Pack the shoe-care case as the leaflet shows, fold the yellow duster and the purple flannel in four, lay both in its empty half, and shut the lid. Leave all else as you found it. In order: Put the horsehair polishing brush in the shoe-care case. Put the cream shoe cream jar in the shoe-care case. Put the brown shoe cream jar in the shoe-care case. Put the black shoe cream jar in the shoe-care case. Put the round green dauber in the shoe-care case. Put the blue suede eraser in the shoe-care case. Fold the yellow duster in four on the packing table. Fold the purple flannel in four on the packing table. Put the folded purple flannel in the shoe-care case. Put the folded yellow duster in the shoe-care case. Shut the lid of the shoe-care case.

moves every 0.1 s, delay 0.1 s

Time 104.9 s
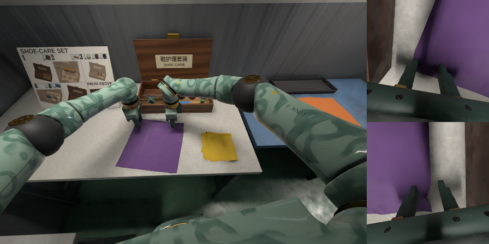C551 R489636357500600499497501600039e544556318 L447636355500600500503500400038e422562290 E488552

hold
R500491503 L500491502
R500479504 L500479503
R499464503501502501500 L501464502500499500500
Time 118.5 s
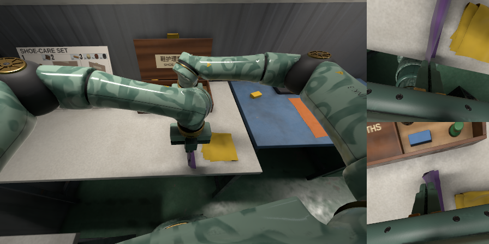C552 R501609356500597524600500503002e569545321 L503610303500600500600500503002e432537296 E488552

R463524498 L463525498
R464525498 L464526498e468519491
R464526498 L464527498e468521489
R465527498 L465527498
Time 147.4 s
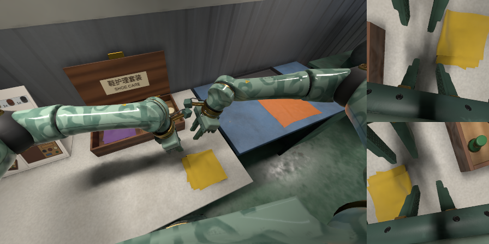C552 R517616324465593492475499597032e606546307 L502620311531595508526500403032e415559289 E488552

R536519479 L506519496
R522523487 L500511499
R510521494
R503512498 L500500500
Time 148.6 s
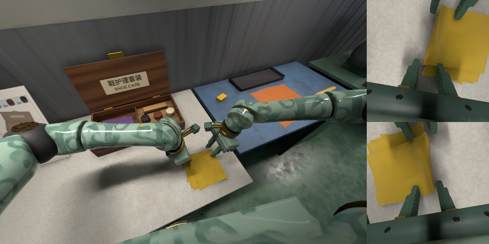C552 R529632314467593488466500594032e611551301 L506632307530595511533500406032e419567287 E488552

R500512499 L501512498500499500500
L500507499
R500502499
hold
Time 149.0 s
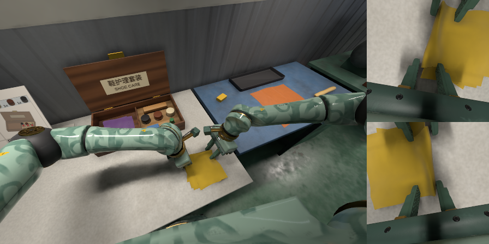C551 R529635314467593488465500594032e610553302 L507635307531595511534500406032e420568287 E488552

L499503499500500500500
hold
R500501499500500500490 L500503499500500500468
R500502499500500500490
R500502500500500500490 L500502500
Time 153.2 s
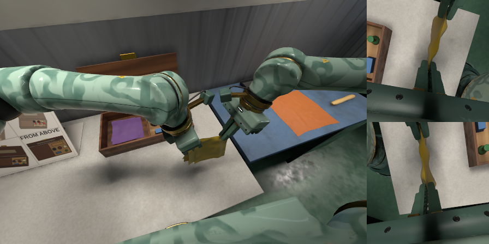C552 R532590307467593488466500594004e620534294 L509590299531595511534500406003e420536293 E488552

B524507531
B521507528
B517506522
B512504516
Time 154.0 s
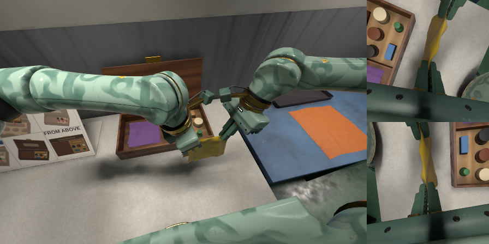C551 R532590307466593488466500594004e620534295 L509590300531595511534500406003e419537294 E488552

hold
hold
L500499499
hold
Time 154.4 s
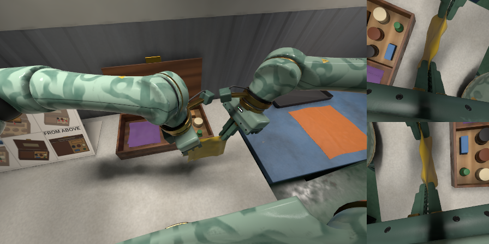C552 R532590307467593488466500594004e620534295 L509590299531595511534500406003e420537294 E488552

hold
hold
hold
R490499502500501500500 L490499502500501500500
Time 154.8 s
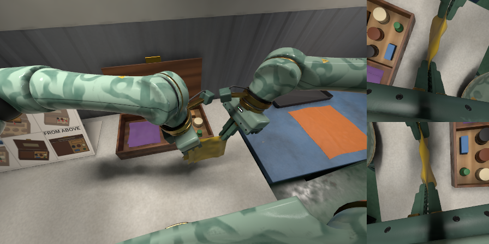C552 R532590307467593488466500594004e620534294 L509590299531595511534500406003e420536294 E488552

R478499505 L477499506
R465498509500502500500 L464498510500502500500
R457498511500503500500 L456498512500503500500
R453497512501504500500 L452498513500503500500
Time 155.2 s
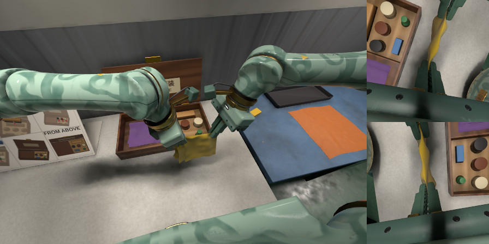C552 R519589310466593488468501595004e609534305 L496589303531594510531500405003e407538288 E488552

R452497512501504500500 L451498514500503501500
R452497512500504500500 L451498514500503501500
R452498512500504500500 L451498513500503501500
R452498512501504501500 L451498513500503500500
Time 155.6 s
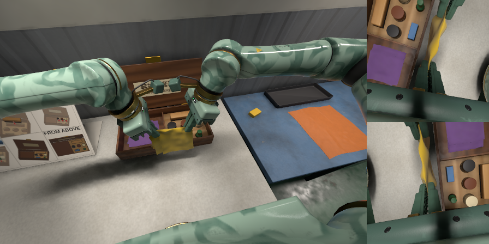C552 R499588315466594490473501596004e590534316 L476589309532594509526500404003e391539278 E488552

R452498512501503501500 L451497514500503500500
R453497512501503500500 L452497513500503501500
R456497511501504500500 L455498512500503501500
R466498509 L464498510
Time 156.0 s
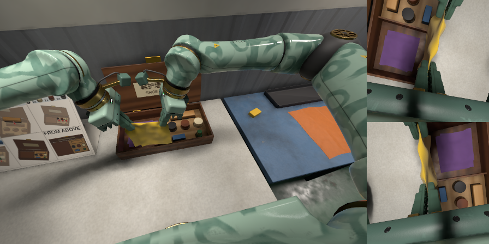C552 R480588320466594492478500597004e571534321 L457588315532594507522500402003e381540267 E488552

R476498507500502501500 L475498507500501501500
R488498504 L487498504500501501500
hold
R501500500
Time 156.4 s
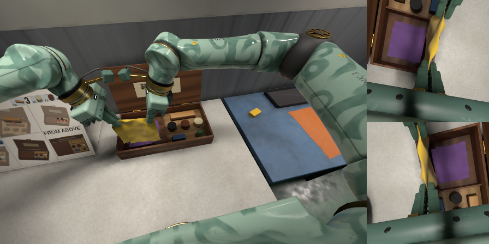C552 R473587322464593492479500598004e564534322 L450588317532594507520500402003e379540264 E488552

hold
hold
hold
hold
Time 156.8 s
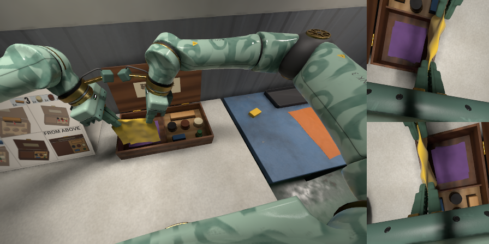C552 R473587322464593492479500598004e564534322 L450588317532594507520500402003e379540264 E488552

hold
hold
hold
hold
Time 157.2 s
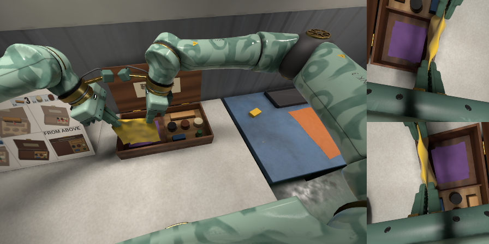C552 R473587322464593492479500598004e564534322 L450588317532594507520500402003e379540264 E488552

R501500501 L500501500
R500506508 L499506507
R499514514 L497513514
R499524514 L497524514
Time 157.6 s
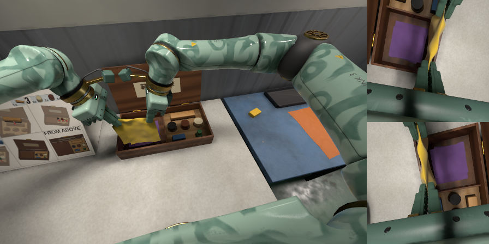C551 R472590325464593492479500598004e563536322 L449590320532594506520500402003e380542266 E488552

R499532511 L498533510500499501500
R499537509501501499500 L498537507
R500538509 L499537508
R499534514 L498534513
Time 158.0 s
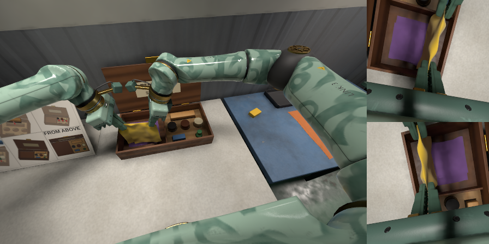C551 R471604329465593492479500598004e561544322 L448605324532595506521500402003e382550267 E488552

R498530519 L496529518
R497525522 L495524521
R496522523 L495521522
R497520524 L495520523
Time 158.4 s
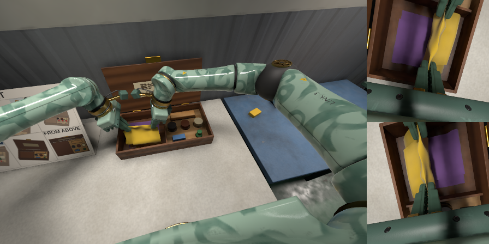C552 R469616337465593492479501598004e556550321 L446616333532595506521499402003e387556270 E488552

R497520523 L496520523
R497520523 L496520522
R497520523 L496519521
R497517521 L496517519
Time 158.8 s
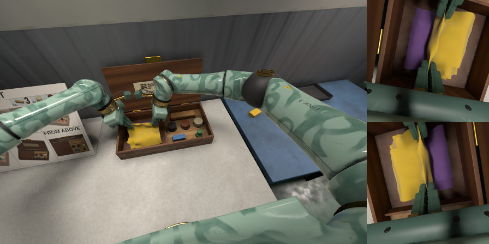C552 R467624347465593492479501598004e549555319 L444624342532595506521499402003e394561275 E488552

R498514517 L497513516
R500507510 L498507509
L500502503
R502500501
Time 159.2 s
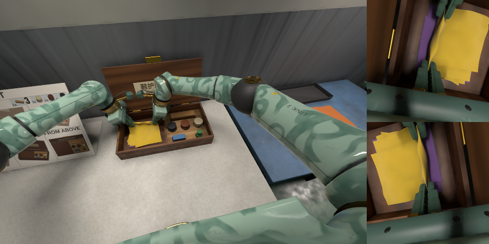C552 R466628351465593492479500598004e544557317 L444628346532595507521500402003e397563277 E488552

hold
R502499501500500500524 L500499500500500500525
R501495503 L500496502
R500489504 L501490504
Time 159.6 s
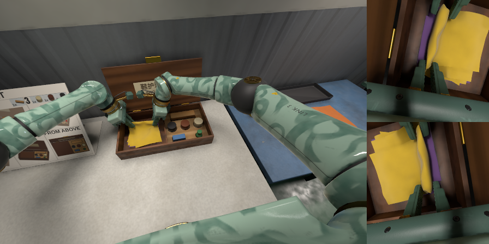C552 R467627352465593492479500598028e544557317 L443628347532595507521500402028e398562277 E488552

R501477502 L501477503500501500500
R505467497 L502466498500502501500
R520468487501500497500 L506462489500507505500
R535477478501500495500 L511467482499513508500
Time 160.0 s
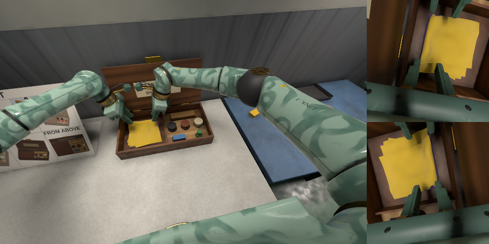C552 R470616350466594493479500598028e551550320 L444616346530595506516501401028e396556278 E488552

R545488472501500494500 L513474482500516510500
R549495470501500493500 L513480487501517510540
R550498469500500493500 L513482495502517510540
R550499469500500493500 L513480504504517509536
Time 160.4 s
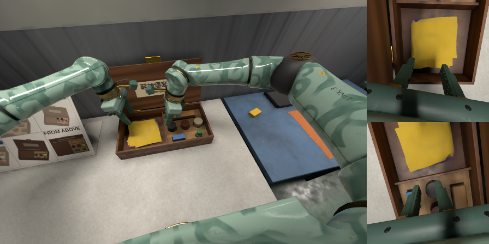C552 R489613338475597496480499598028e571544321 L449607341516599502492503400068e397550281 E488552

R550499469500500492500 L512478512506517509500
R550499469501499492500 L511477516507517509500
R550498469501499492500 L511477517507516509500
R550498469501500492500 L512477517507516509500
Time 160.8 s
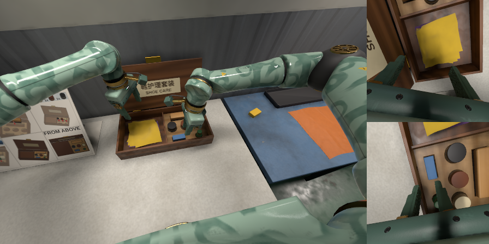C552 R510612326485599498479499598028e587539317 L454597347505600509468510406085e404544286 E488552

R550498469500500493500 L512477517507516509500
R550499469500500493500 L511477517507517509500
R548499470501500492500 L511476517508516509500
R544498473501500493500 L512477517508516509500
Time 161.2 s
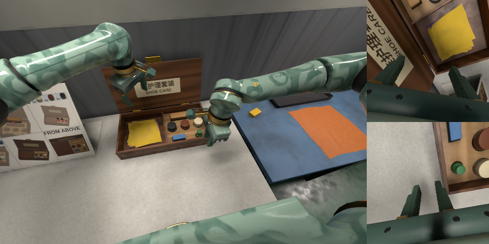C552 R530612313494600500480499598028e602535310 L458588354495598519445513418085e412539291 E488552

R534498479500500494500 L512476518508516508500
R524499485500500496500 L512477518507517508500
R513500492 L511476518507516509500
L512477517508516509500
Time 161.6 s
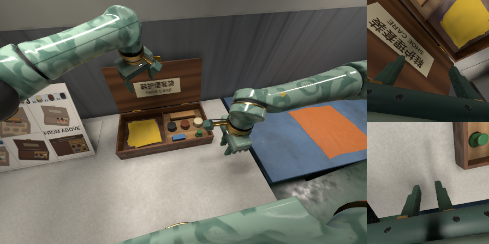C552 R540611307499600500480499598028e610534305 L463578362489595531425513435085e419535293 E488552

L513476517508516508500
L512476518508516508500
L513476518508517509500
L513476517508517509500
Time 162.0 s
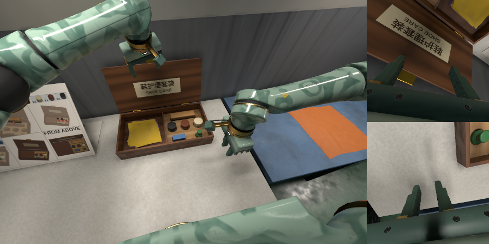C552 R541611307500600500480500598028e610534305 L469569370487589544410508456085e425532295 E488552

L513476517507516508500
L511478516507514508500
L509483512506511506500
L506488508504508504500
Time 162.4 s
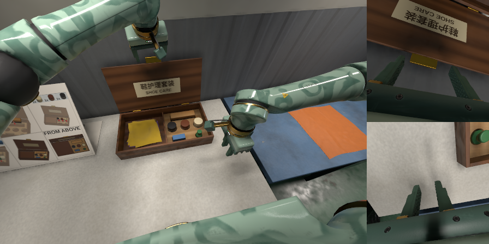C552 R540611307500600500480500598028e609534305 L474560376487583554403501476085e430529296 E488552

L504493504502504502500
hold
hold
hold
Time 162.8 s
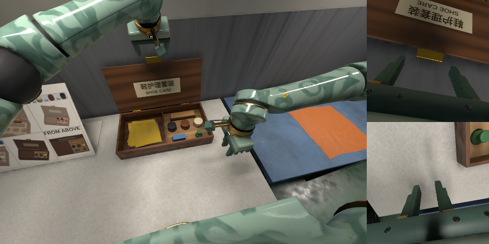C552 R540611307500600500480500598028e609534305 L475558377488582556402500480085e432529296 E488552

L498508504
L497516509
L497520511
L497517509
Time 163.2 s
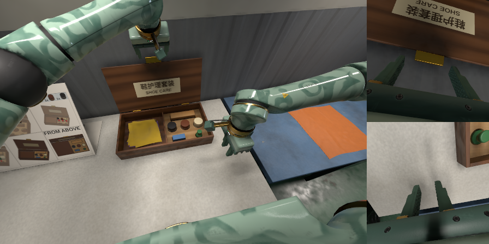C552 R541611307500600500480500598028e610534305 L474564380488582556402500479085e433532296 E488552

L498510505
hold
hold
L500499499500501500469
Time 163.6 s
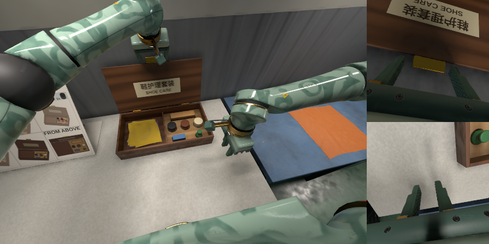C552 R540611307500600500480500598028e610534305 L473566382488582556402500479085e433533296 E488552

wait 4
L501499499500500500494
hold
hold
L503498489
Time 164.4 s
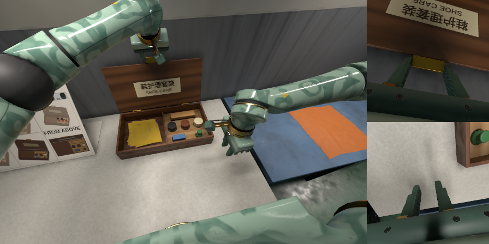C552 R541611307500600500480500598028e610534305 L473566382488582556402500480059e433533296 E488552

L506497478499499499500
L509498465e480494496
L511500457497500499500
L513504451495500498500
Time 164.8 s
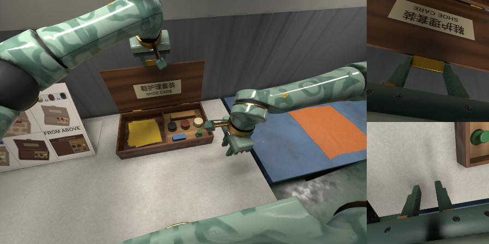C551 R541611307500600500480500598028e610534305 L476565369488582556402500480060e425532295 E488552

L514508450
L514513451495500499500
L514517452495500499500
L514522454495500499500
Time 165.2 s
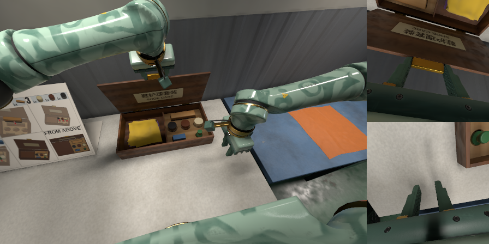C551 R541611307500600500480500598028e610534305 L480569349489584553402501479060e419530293 E488552

L514526456495501500500
L513530458495501499500
L513534461496501499500
L512537465497500499500
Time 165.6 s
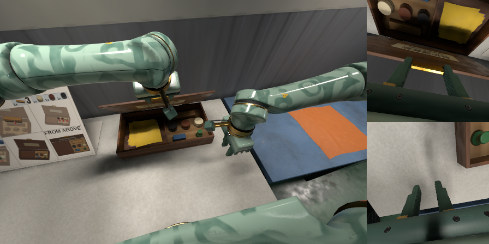C551 R541611307500600500480500598028e610534305 L483581332490587548402500479060e418531293 E488552

L512541468496500499500
L511544473496500499500
L509546477496500499500
L507548482
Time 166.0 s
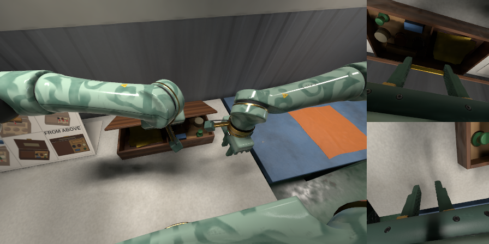C551 R541611307500600500480500598028e610534305 L486598319491589544402501479060e419540294 E488552

L505549485497500500500e505536498
L504546490497500500500e504536496
L503543494497500500500
L502532497
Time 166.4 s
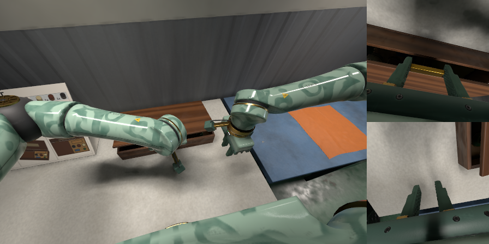C551 R541611307500600500480500598028e610534305 L488617314492591541402500480059e421554292 E488552

L501522499498500500500
L501511500
hold
hold
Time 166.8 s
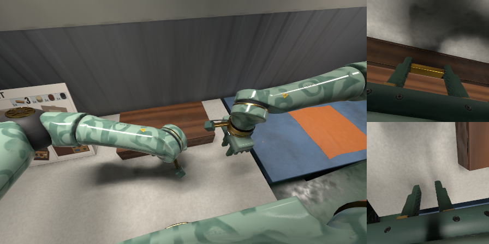C551 R541611307500600500480500598028e610534305 L488623313491591540402500480059e421558291 E488552

L501502500500500499525
hold
hold
hold
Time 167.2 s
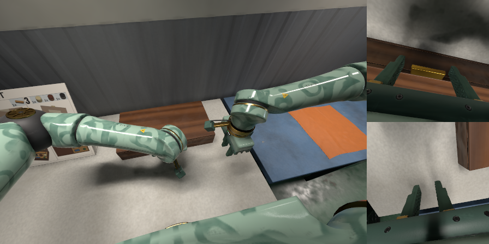C552 R540611307500600500480500598028e609534305 L488623313492591540402500480084e421558291 E488552

hold
L500493496
L502483491
L503472486496500500500
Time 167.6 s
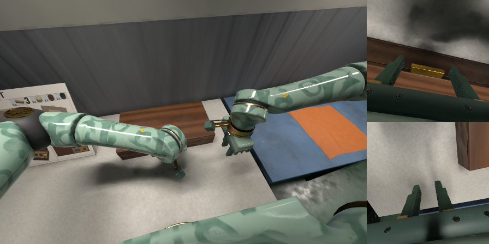C552 R541611307500600500480500598028e610534305 L488620311492591540402501480084e421556291 E488552

L504465484491500499500
L504466485486500497500
L503471488483500496500
L502475491482500496500
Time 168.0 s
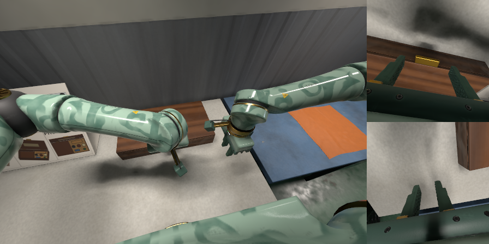C552 R540611307500600500480500598028e609534305 L489607306495597524402500480084e420546293 E488552

L502477493482500496500
L502481494485500497500
L501485495489500498500
L500492497493500499500
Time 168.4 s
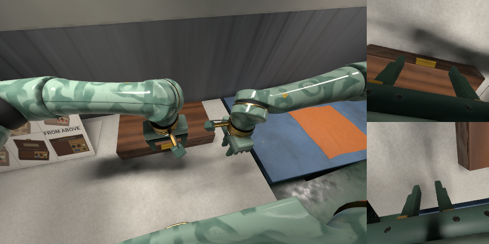C552 R540611307500600500480500598028e610534305 L490599303500600503402500480084e418541293 E488552

L500496499
hold
L500500499
hold
